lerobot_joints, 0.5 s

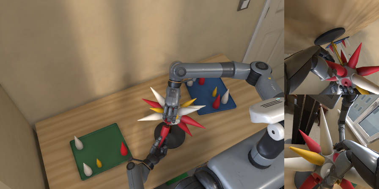R joints 78 43 -67 93 123 -81 -74, 487 8 248, -1 1 -100, -73 69 1, 96, tips 16 -19 119, 29 104 124, 6 105 124, -17 100 122. L joints -10 36 -19 99 141 -56 81, 438 97 123, 37 -61 70, -8 73 68, 19, tips 17 -29 123, 25 -66 124, 6 -63 125, -14 -43 56. Torso joints 738. Base. Camera -67 445 1253, 56 -27 -78, -47 -88 -3
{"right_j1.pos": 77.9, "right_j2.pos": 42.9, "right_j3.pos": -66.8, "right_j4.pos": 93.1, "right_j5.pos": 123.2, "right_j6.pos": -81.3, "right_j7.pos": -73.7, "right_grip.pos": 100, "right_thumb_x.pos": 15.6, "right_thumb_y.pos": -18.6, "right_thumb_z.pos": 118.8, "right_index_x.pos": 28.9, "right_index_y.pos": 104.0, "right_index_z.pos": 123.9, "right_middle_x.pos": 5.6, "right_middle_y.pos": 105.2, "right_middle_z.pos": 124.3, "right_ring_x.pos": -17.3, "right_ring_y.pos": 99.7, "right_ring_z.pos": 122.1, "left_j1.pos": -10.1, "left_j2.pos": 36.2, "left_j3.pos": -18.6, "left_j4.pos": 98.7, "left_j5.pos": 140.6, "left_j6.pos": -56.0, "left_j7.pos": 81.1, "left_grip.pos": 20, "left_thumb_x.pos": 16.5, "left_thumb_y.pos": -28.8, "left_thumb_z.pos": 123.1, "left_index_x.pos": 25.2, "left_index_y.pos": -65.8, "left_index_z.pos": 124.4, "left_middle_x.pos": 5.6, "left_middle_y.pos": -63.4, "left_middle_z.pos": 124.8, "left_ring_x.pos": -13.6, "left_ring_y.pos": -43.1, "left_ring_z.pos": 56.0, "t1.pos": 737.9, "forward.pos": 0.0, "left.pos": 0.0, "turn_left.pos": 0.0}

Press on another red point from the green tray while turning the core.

{"right_j1.pos": 78.1, "right_j2.pos": 43.1, "right_j3.pos": -67.3, "right_j4.pos": 93.9, "right_j5.pos": 122.2, "right_j6.pos": -80.8, "right_j7.pos": -73.1, "right_grip.pos": 96, "right_thumb_x.pos": 16.1, "right_thumb_y.pos": 0.4, "right_thumb_z.pos": 122.8, "right_index_x.pos": 28.9, "right_index_y.pos": 83.5, "right_index_z.pos": 127.6, "right_middle_x.pos": 6.6, "right_middle_y.pos": 87.1, "right_middle_z.pos": 125.1, "right_ring_x.pos": -18.3, "right_ring_y.pos": 97.2, "right_ring_z.pos": 122.1, "left_j1.pos": -9.4, "left_j2.pos": 36.7, "left_j3.pos": -19.2, "left_j4.pos": 100.6, "left_j5.pos": 139.9, "left_j6.pos": -54.1, "left_j7.pos": 82.7, "left_grip.pos": 5, "left_thumb_x.pos": 19.7, "left_thumb_y.pos": -54.4, "left_thumb_z.pos": 114.0, "left_index_x.pos": 24.3, "left_index_y.pos": -52.4, "left_index_z.pos": 120.3, "left_middle_x.pos": 5.6, "left_middle_y.pos": -48.1, "left_middle_z.pos": 117.4, "left_ring_x.pos": -13.4, "left_ring_y.pos": -42.6, "left_ring_z.pos": 56.3, "t1.pos": 737.8, "forward.pos": 0.0, "left.pos": 0.0, "turn_left.pos": 0.0}
